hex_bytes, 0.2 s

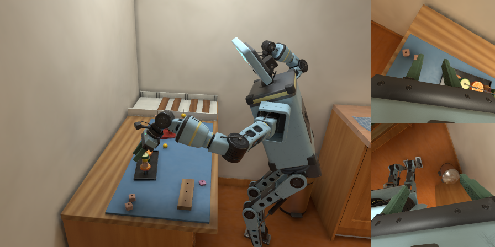R 555 566 1889, 0 100 0, 34 0 94, 110. L -196 667 1021, -59 80 -9, -17 -2 99, 40. Base. Camera 1761, 1 45 89, 100 -2 0

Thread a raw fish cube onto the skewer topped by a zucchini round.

80080080080080080000079C68C9B284E90E7AAA1F800800800
